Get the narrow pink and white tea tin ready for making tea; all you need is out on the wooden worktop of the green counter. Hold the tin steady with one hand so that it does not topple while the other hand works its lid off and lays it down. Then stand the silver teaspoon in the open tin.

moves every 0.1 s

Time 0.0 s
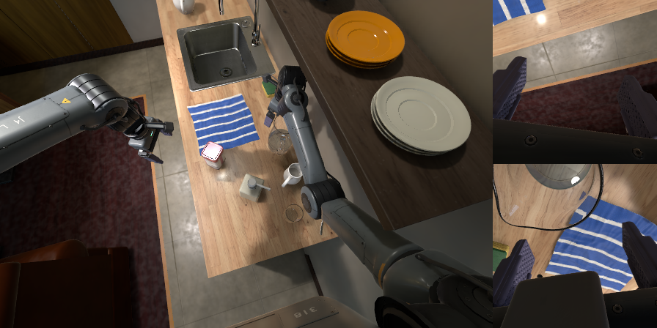C569 R528667368490599509441501420094e552632277 L428653324510599506482508402094e398551256

hold
B500502497
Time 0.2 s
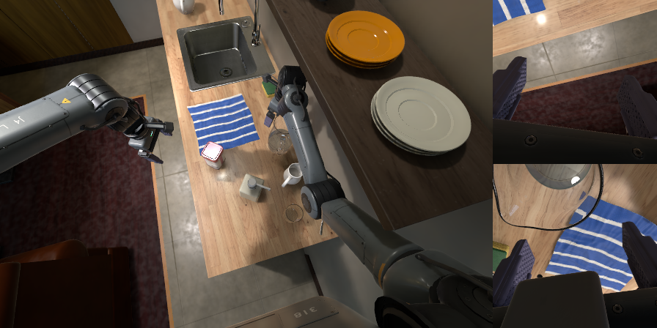C569 R528667368490599509440501420094e552632277 L428653324510599506482508402094e398551256

B501509490
B502518479
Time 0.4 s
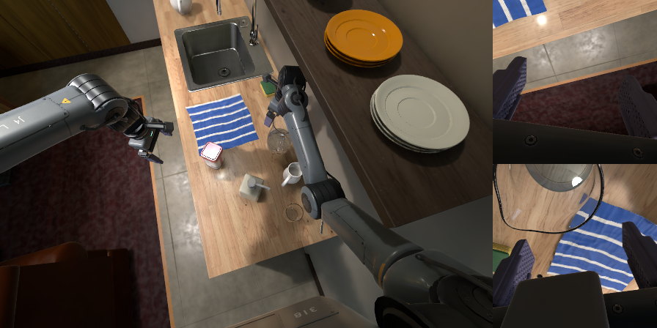C569 R529667367490599509440501420094e552632277 L428653325510599506481508402094e398551256

B503527469
B503535459
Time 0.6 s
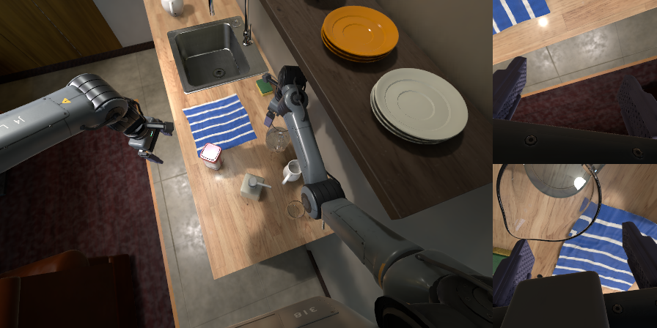C569 R533666361490599509439501421094e555632270 L432652320510599506480508402094e401550251

B504542450
B506549442
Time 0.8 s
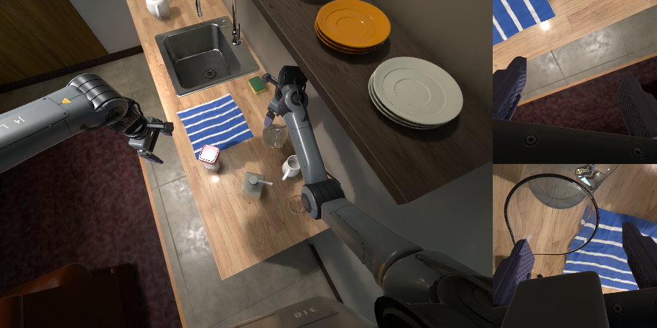C569 R528668361490599509438501421094e550633271 L427653321510599506479508402094e396552252

B507555436
B508559431
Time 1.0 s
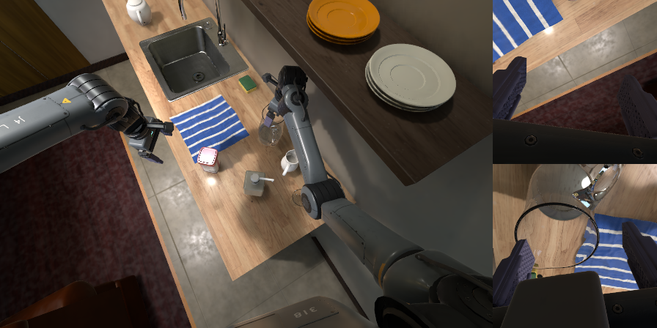C569 R526668364490599509439501421094e549633275 L425654323510599506480508402094e395552254

B509562427
B510565423
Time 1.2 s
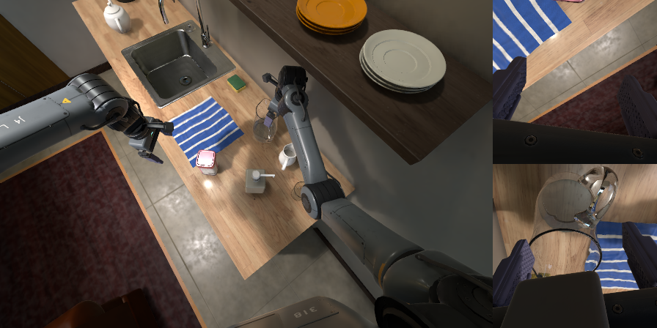C569 R529666366490599510437501422094e550631276 L427652327510599506478508403094e396550258

B510566421
B509565422
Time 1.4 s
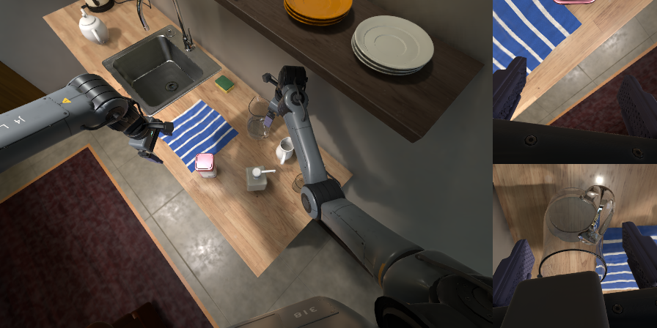C569 R531668368490599509437501422094e553633278 L429653328510599506478508403094e399552259

B509564424
B509562426
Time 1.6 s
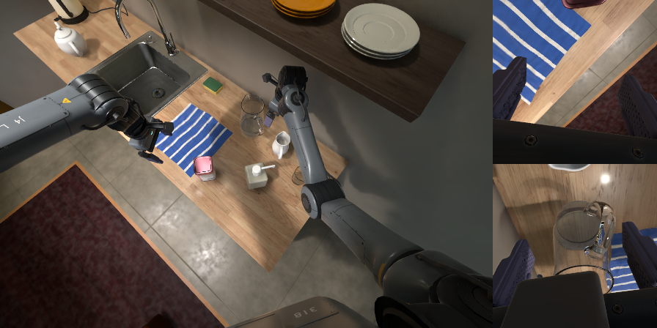C569 R532667365490599509438501421094e554632275 L431653324510599506479508402094e401551255

B508559430
B507554436
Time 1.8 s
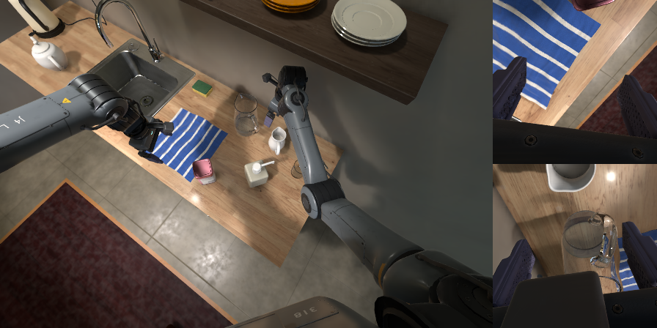C569 R531669367490599509439501421094e553634277 L430655326510599506480508402094e400553257

B506549443
B505542450
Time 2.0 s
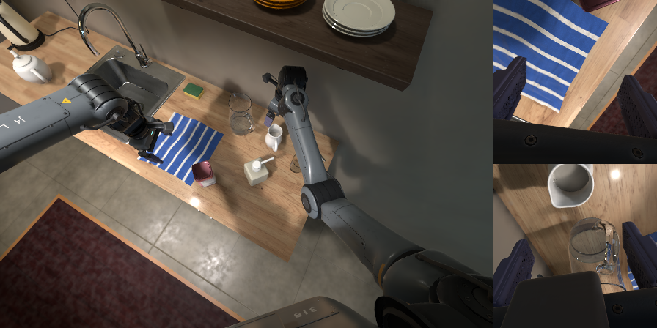C568 R525665369490599509441501419094e549630279 L425651326510599506483508402094e396549258

B504535459
B503526468
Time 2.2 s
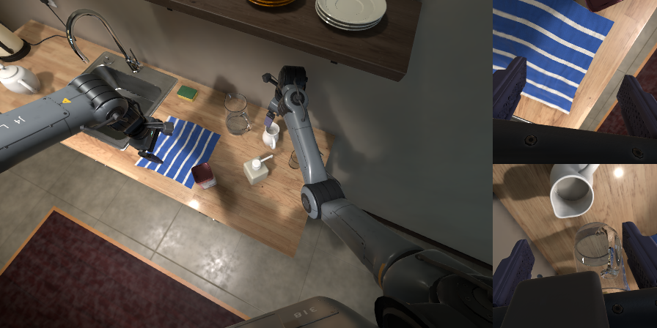C569 R530666364490599509439501421094e552631273 L429652323510599506480508402094e399550255

B502518478
B501510489
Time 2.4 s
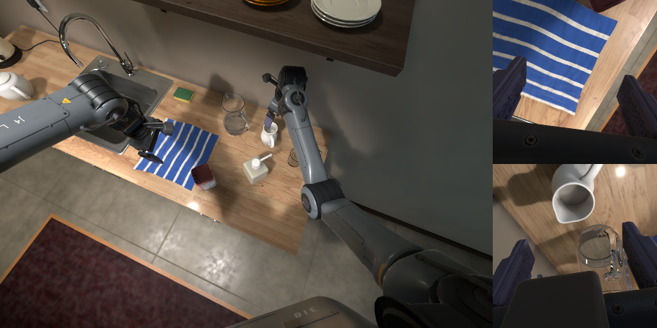C569 R530666365490599509440501420094e552631273 L429652322510599506481508402094e399550255

hold
hold
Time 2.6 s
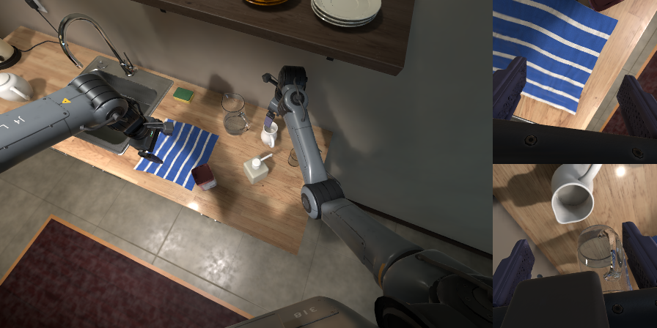C569 R528662367490599509440501420094e551627276 L428648325510599506481508402094e397546257

hold
hold
hold
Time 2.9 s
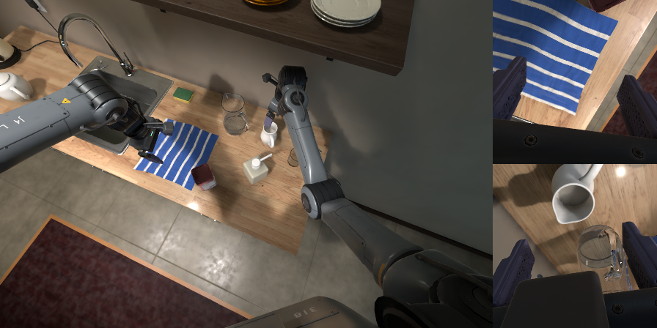C569 R530666365490599509440501420094e552631273 L429652322510599506481508402094e398550255

L501494498501498497500
L502488496502496493500
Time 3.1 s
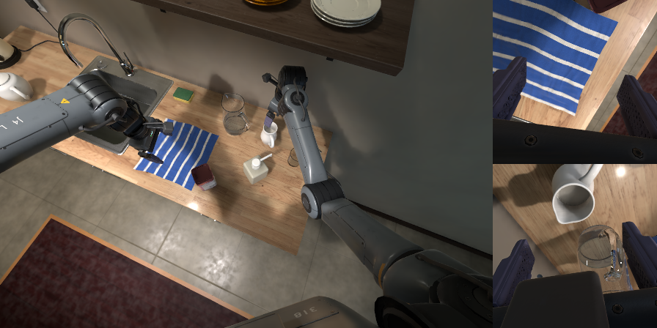C569 R530666365490599509440501420094e552631273 L429652322510599506481508402094e397550254

L503484493504493489500
L505484491504491486500
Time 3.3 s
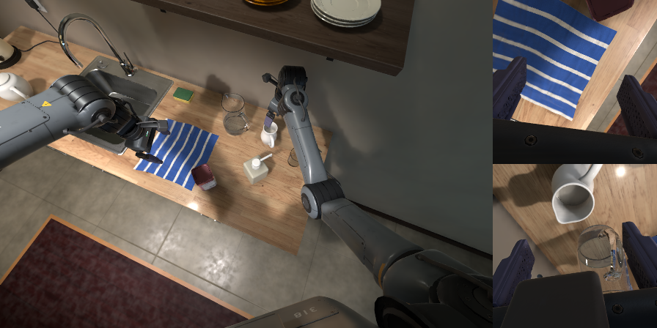C569 R530666365490599509440501420094e552631273 L430648320519598510488513402094e392550249

L505487490504491485500
L505491490504491484500
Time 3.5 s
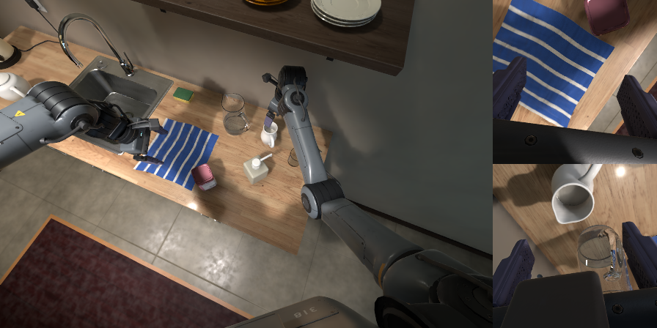C569 R530666365490599509440501420094e552631273 L431645318529595515496517401094e385551242

L505498490503491483500
L504504490503492483500
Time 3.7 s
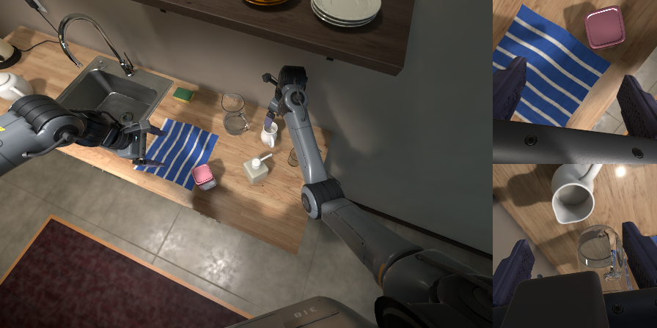C569 R530666364490599509440501420094e552631273 L432644316539590520506519402094e380555236

L505511489502492483500
L505516489502492483500
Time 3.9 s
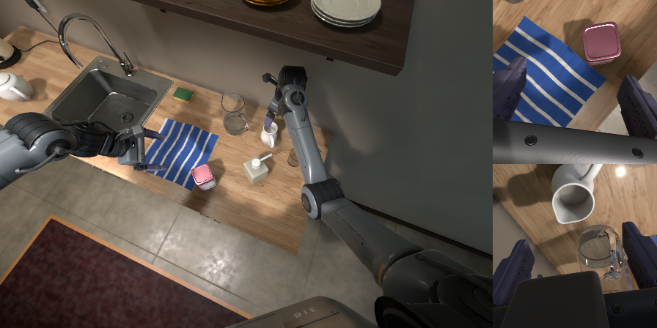C569 R530666365490599509440501420094e552631273 L433645314547585523512520403094e375560230

L504522490502492483500
L504528490501493483500
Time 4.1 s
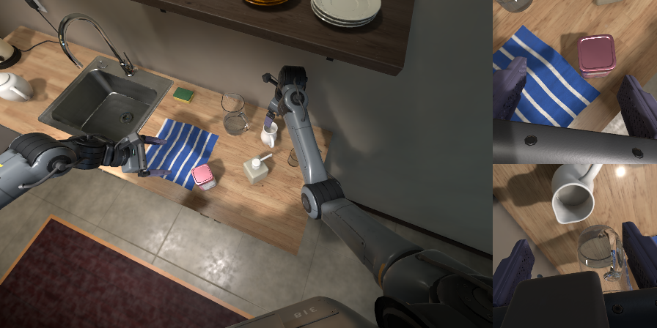C569 R530666365490599509440501420094e552631273 L434651312558577528523518404094e373566225

L504535489501493482500
L504540490501494482500
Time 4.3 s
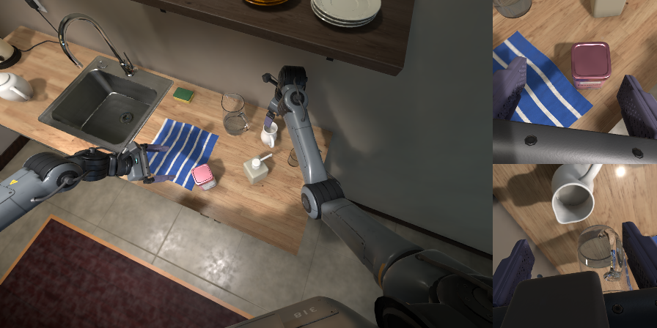C569 R530666365490599509440501420094e552631273 L435658309566568532530515406094e371573222

L503545490500494483500
L503548490499495483500
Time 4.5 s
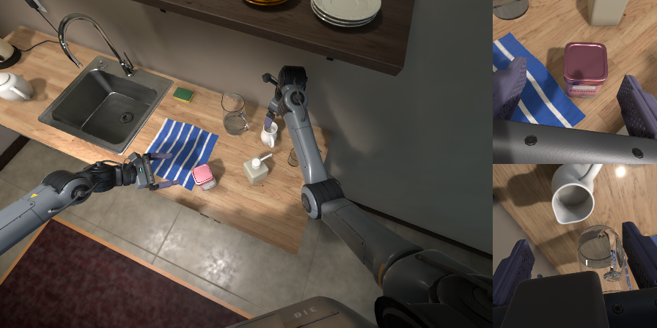C569 R530666365490599509440501420094e552631273 L436668307573559535536511407094e372582220

L503550490499495484500
L503548492500496486500
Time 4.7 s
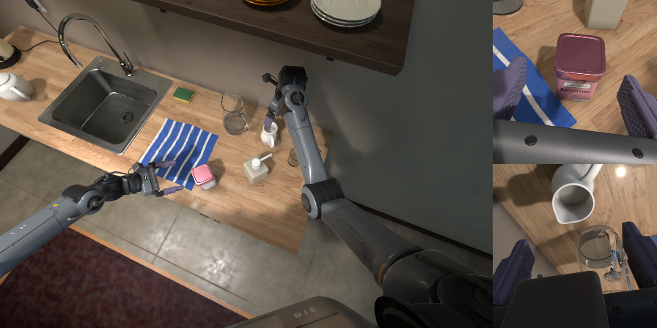C569 R530666365490599509440501420094e552631273 L436679305578550537540505408094e375591220

L502538493500497490500
L501525495500498494500
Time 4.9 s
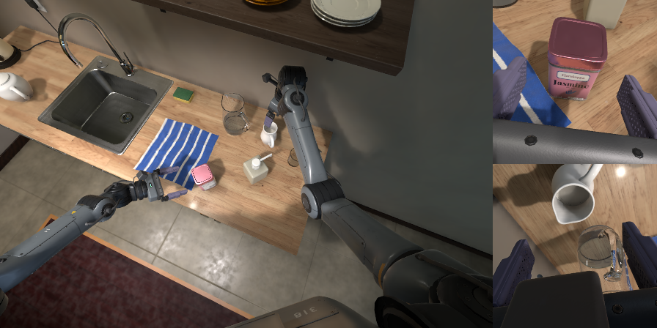C569 R530666364490599509440501420094e552631273 L437686304581544538541502409094e378599220

L500513498500499497500
hold
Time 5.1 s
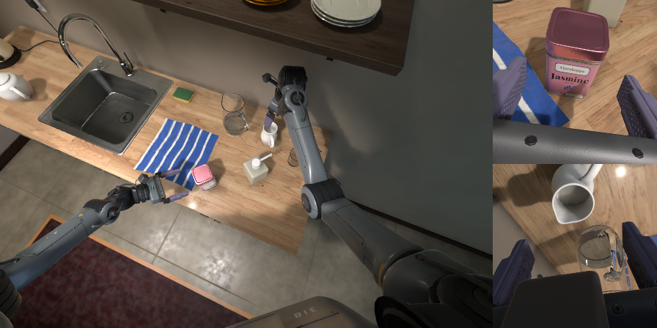C569 R530666364490599509440501420094e552631273 L437691303583541539543500410094e380602220

hold
hold
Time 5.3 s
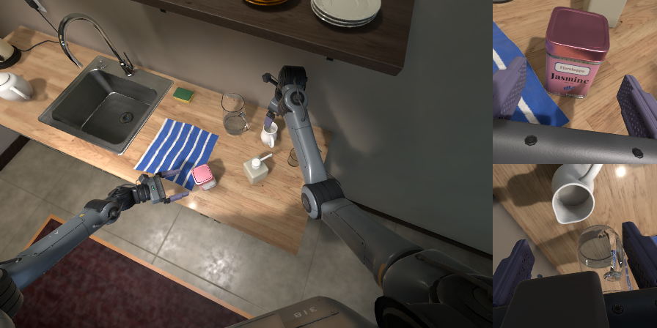C569 R530666365490599509440501420094e552631273 L437691303583541539543500410094e380603220

hold
R499499500501499500500
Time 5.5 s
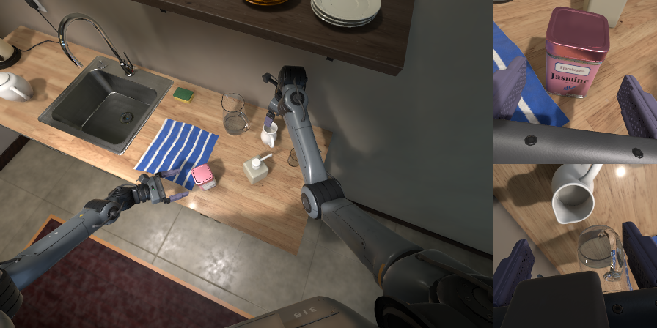C569 R530666365490599509440501420094e552631273 L437691303582541539543500410094e380602220

R496497501502496498500
R492495502504491496500
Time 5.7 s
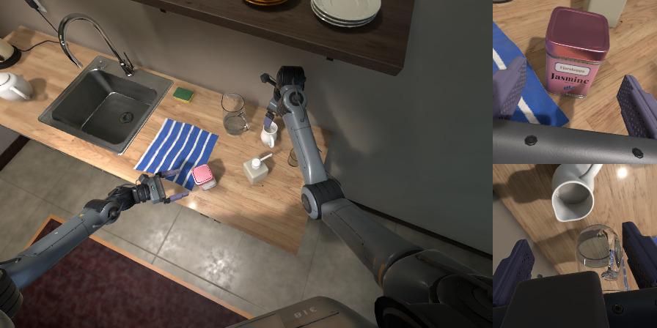C569 R528665365492599511443504418094e552631273 L437691303582541539543500410094e380602220

R487492503506486495500
R482491502508482493500
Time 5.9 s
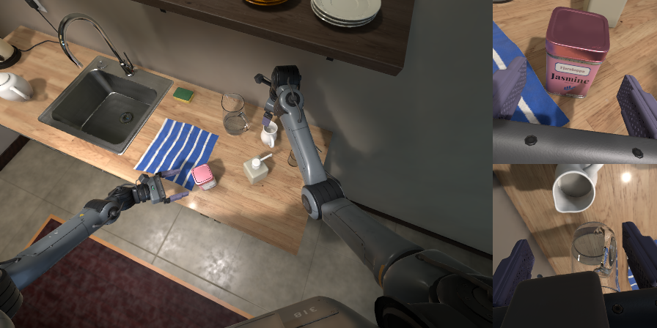C569 R525663365495599515454511412094e553632273 L437691303582541539543500410094e380602220

R477490500510478491500
R472489498511474489500
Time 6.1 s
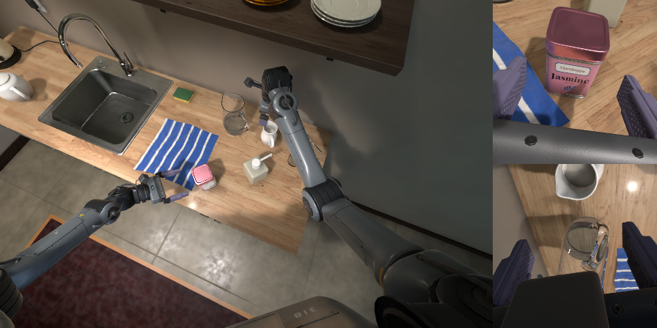C569 R520661365499597523472521406094e553632273 L437691303582541539543500410094e380602220

R466490495512470488500
R461491491512467487500
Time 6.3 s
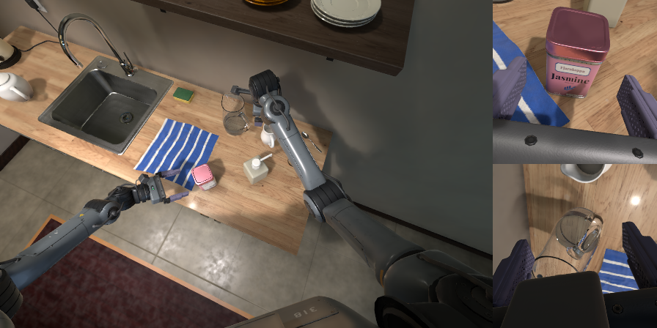C569 R514659365501596530491530405094e554633272 L437691303582541539543500410094e380602220

R456494484512464485500
R453497478512462484500
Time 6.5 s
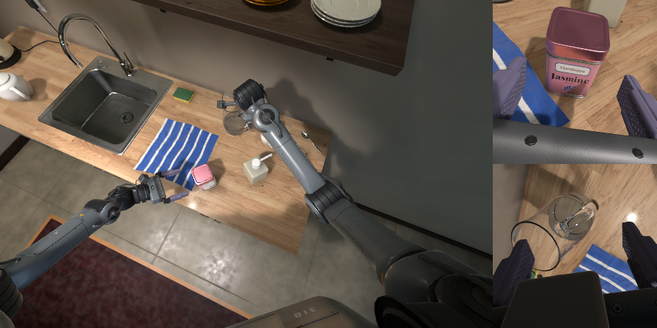C569 R502658360503591541528539412094e556633272 L437691303582541539543500410094e380602220

R452502471511461484500
R451506464510460483500e503503496
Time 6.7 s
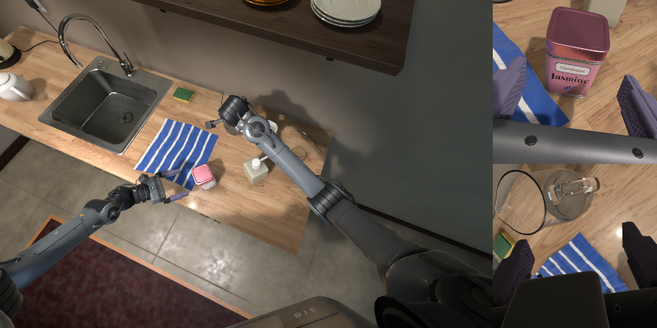C569 R491658353501587549558540429094e558634271 L437691303582541539543500410094e380602220

R452510458509459483500e503504495
R455514452509460483500e503504494
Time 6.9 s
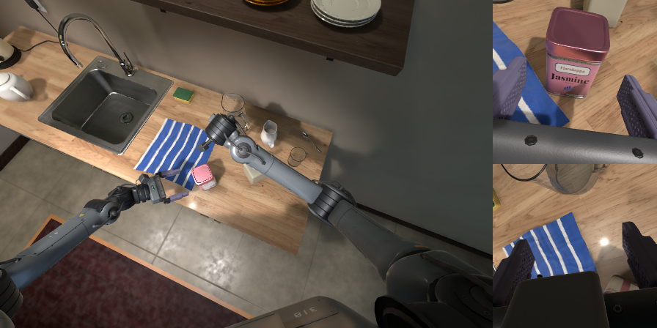C569 R480661343496584555581535453094e558635270 L437691303582541539543500410094e380602220

R460518447509461483500e506504495
R466520446507463484500e508505495
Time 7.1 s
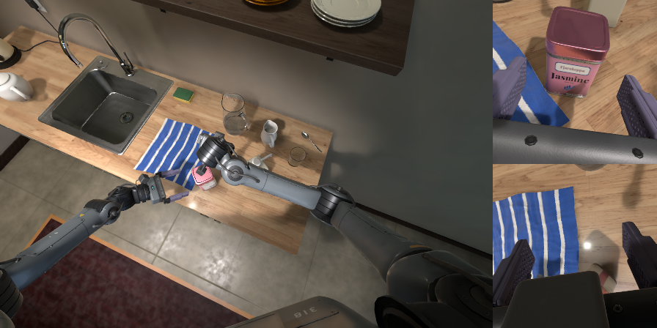C569 R472665332490581558595525481094e560636269 L437691303582541539543500410094e380602221

R472521446506466486500e507505494
R478521447505470488500e507504494
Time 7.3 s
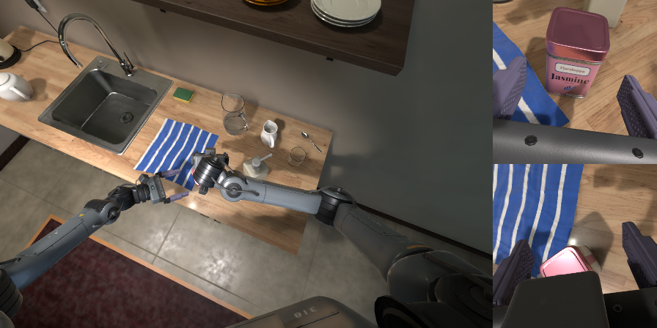C569 R466670320484579558599515507094e561636268 L437691303582541539543500410094e380602220

R483519450504473489500e506503495
R488517458503477491500e505503496
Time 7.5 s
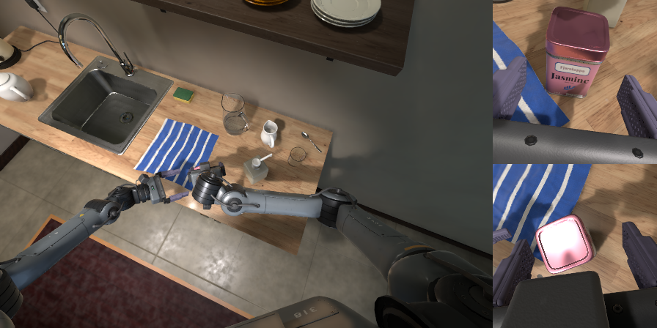C569 R462674309479579557596507526094e563637268 L437691303582541539543500410094e380602220

R492514465502482493500e505503496
R496510474502487495500e503503496
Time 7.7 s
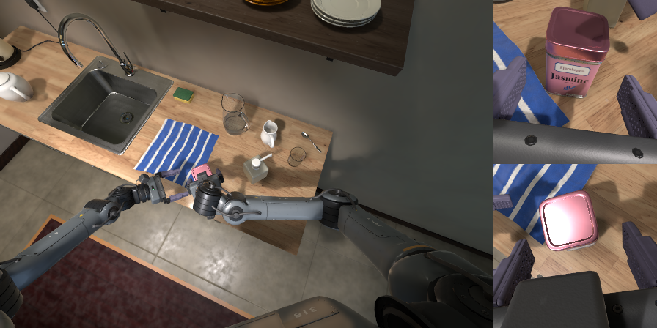C569 R461676302476579556592502538094e564637267 L437691303582541539543500410094e380602220

R498506484501492497500e502502497
R499503493
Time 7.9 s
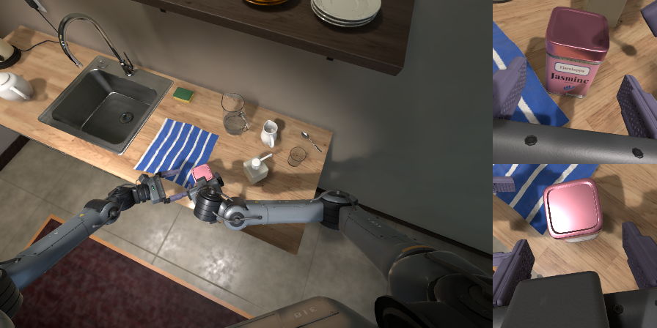C569 R461678299474579555591500542094e564638266 L437691303582541539543500410094e380602221

hold
hold
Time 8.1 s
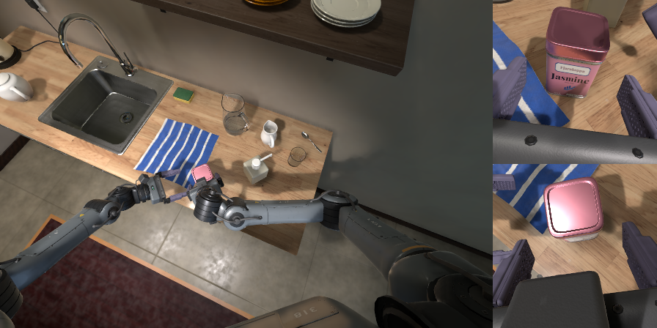C569 R461678299474579555591500542094e564638266 L437691303582541539543500410094e380602220

R497502506 L503508501501500498500
R494505512 L506516503502500495500
